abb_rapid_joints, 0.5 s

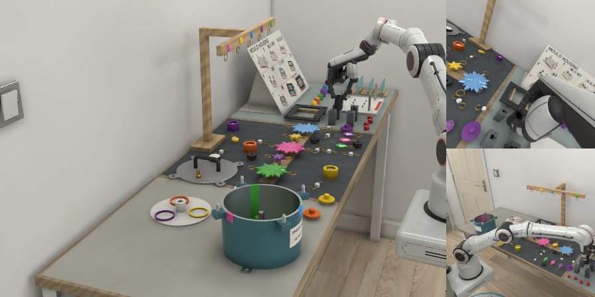R joints 60 56 38 14 85 -94, 573 -588 112, 6 6 -100, 100 4 6, 11, tips 21 43 176, 22 87 178, 10 63 91, -14 58 81, -31 59 73. Torso joints 374. Base. Camera -49 1576 790, 43 -82 -37, -89 -45 -3
MoveAbsJ [59.8,55.6,38.2,14.1,85.0,-93.8], vmax, fine, tool0;
g_MoveTo 10.9;
Set_thumb [20.7,42.8,176.0];
Set_index [22.0,87.4,177.7];
Set_middle [9.5,62.6,90.5];
Set_ring [-14.3,58.2,80.8];
Set_little [-30.8,58.6,72.8];
Set_torso [374.3];
Set_base [0.0,0.0,0.0];

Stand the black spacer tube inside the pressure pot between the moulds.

MoveAbsJ [56.8,42.1,54.1,14.3,86.3,-99.2], vmax, fine, tool0;
g_MoveTo 0.0;
Set_thumb [22.3,53.8,173.3];
Set_index [23.3,77.7,175.1];
Set_middle [9.6,63.9,89.3];
Set_ring [-15.1,61.5,79.0];
Set_little [-30.1,58.4,72.8];
Set_base [0.1,0.1,0.0];
